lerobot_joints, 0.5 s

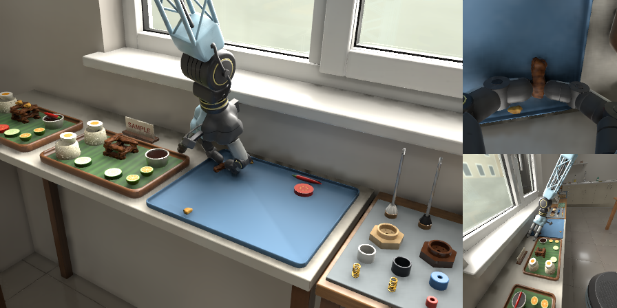R joints 30 58 13 94 -8 12 -90, 802 -243 813, 32 3 -95, 28 95 12, 11, tips 0 -20 158, 30 116 164, 0 15 160, -30 116 164. Torso joints 585. Camera -68 -688 1336, 80 39 -45, 45 -89 2
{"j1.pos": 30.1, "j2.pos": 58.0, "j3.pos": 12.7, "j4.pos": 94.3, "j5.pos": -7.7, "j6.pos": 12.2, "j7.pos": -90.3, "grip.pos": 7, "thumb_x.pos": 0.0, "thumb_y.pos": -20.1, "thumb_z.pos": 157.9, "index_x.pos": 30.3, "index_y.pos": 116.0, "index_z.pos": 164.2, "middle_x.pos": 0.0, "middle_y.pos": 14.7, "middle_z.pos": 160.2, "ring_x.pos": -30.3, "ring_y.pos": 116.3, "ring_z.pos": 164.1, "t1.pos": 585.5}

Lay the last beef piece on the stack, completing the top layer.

{"j1.pos": 29.9, "j2.pos": 55.3, "j3.pos": 12.9, "j4.pos": 96.1, "j5.pos": -7.6, "j6.pos": 13.0, "j7.pos": -89.5, "grip.pos": 5, "thumb_x.pos": 0.0, "thumb_y.pos": -19.0, "thumb_z.pos": 157.9, "index_x.pos": 30.3, "index_y.pos": 118.1, "index_z.pos": 163.1, "middle_x.pos": 0.0, "middle_y.pos": 12.7, "middle_z.pos": 159.4, "ring_x.pos": -30.3, "ring_y.pos": 116.9, "ring_z.pos": 163.7, "t1.pos": 585.5}
